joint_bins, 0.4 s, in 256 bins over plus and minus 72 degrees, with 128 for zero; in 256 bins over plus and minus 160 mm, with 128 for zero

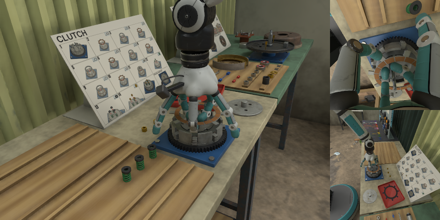R joints -3 38 111 1 31 74, 551 32 76, 0 0 -100, 33 -95 -1, 26, tips 0 -22 133, 89 -29 145, 11 17 132, -11 17 132, -90 -29 145. Torso joints 733. Camera 332 532 398, 46 -76 -45, -87 -49 -6

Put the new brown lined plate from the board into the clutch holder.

128 129 128 128 127 128 18 128 128 128 128 128 128 130 128 128 127 128 128 128 128 128 128
